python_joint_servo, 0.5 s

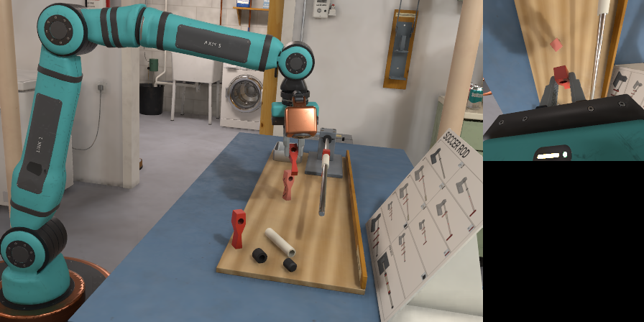R joints -9 8 90 4 78 84, 743 121 964, 6 7 -100, 97 23 7, 22. Camera 880 -1003 1264, -22 93 -29, 97 25 6
arm.servo_j([-0.154, 0.136, 1.577, 0.067, 1.357, 1.473])
arm.gripper.move(0.022)

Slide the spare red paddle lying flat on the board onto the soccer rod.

arm.servo_j([0.133, 0.189, 1.555, 0.379, 1.454, 1.212])
arm.gripper.move(0.000)
